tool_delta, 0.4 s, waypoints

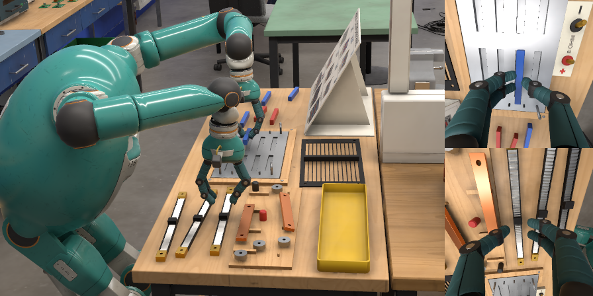R -41 718 1444, -7 100 2, -99 -7 14, 28, tips 0 -24 145, 12 22 147, -12 22 147. L 24 736 1862, 4 100 -7, -99 6 16, 6, tips 0 12 145, 12 -11 146, -12 -11 146. Base. Camera 779, -2 39 92, 100 6 0

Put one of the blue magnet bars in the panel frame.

R500500500500500499501t500500500i500500500m500500500 L499497503500500500494t500483492i500513495m500513495 B500500500
